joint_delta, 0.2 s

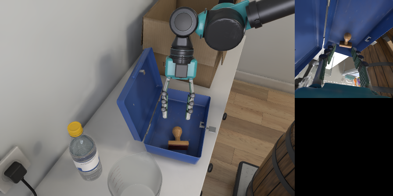R joints -99 27 121 27 94 81, -5 557 905, -43 -14 -89, 32 -95 -1, 54. Camera -450 448 1436, 63 29 -72, 41 -91 -1

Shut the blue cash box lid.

R468454419419445558500
